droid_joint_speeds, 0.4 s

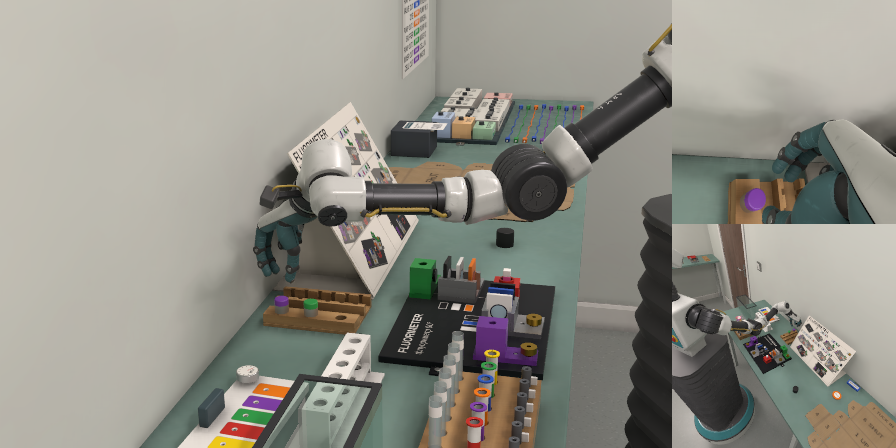R joints 46 9 48 -25 -73 58, 630 -403 83, 0 0 -100, 49 -87 0, 31, tips 14 24 124, 24 70 125, 6 70 125, -10 40 66, -21 39 59. Torso joints 428. Base. Camera 871 993 670, -22 -91 -34, -97 24 -3

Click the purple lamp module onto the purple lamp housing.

[0.00, -0.02, -0.36, -0.06, 0.33, 0.15, 0.68, 0.000, 0.000, 0.000, 0.000, 0.000, 0.000, 0.000, 0.000, 0.000, 0.000, 0.000, 0.000, 0.000, 0.000, 0.000, 0.000, 0.000, 0.000, 0.000]
